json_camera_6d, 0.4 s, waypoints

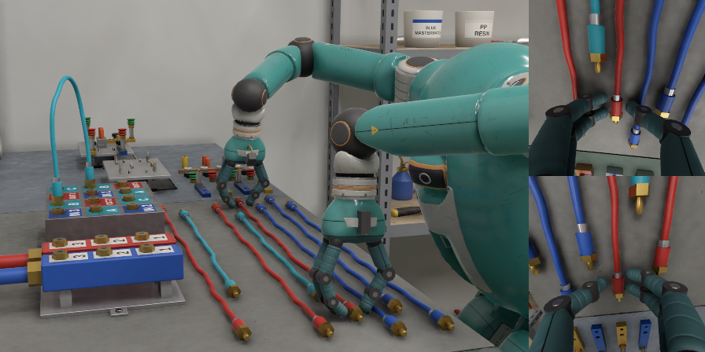R -52 52 1608, -9 94 32, -96 0 -27, 25, tips 0 -21 145, 12 21 146, -12 21 146. L 121 177 1012, -2 100 4, 96 0 27, 23, tips 0 20 144, 12 -21 146, -12 -19 146. Base. Camera 395, 0 -98 -20
{"right": {"position": [-0.052, 0.052, 1.608], "rotation": [0.258, 0.335, -0.906, -0.962, 0.002, -0.273], "gripper": 0.025, "thumb": [0.000, -0.021, 0.145], "index": [0.012, 0.021, 0.146], "middle": [-0.012, 0.021, 0.146]}, "left": {"position": [0.121, 0.177, 1.012], "rotation": [-0.274, -0.048, 0.961, 0.962, 0.004, 0.275], "gripper": 0.023, "thumb": [0.000, 0.020, 0.144], "index": [0.012, -0.021, 0.146], "middle": [-0.012, -0.019, 0.146]}, "base": [0.000, 0.000, 0.000]}

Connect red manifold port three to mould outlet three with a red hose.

{"right": {"position": [-0.053, 0.055, 1.608], "rotation": [0.257, 0.335, -0.906, -0.962, -0.001, -0.273], "gripper": 0.013, "thumb": [0.000, -0.016, 0.145], "index": [0.012, 0.014, 0.146], "middle": [-0.012, 0.012, 0.147]}, "left": {"position": [0.120, 0.185, 1.013], "rotation": [-0.275, -0.047, 0.960, 0.961, 0.005, 0.276], "gripper": 0.000, "thumb": [0.000, -0.011, 0.127], "index": [0.012, 0.007, 0.134], "middle": [-0.012, 0.008, 0.134]}, "base": [0.000, 0.000, 0.000]}
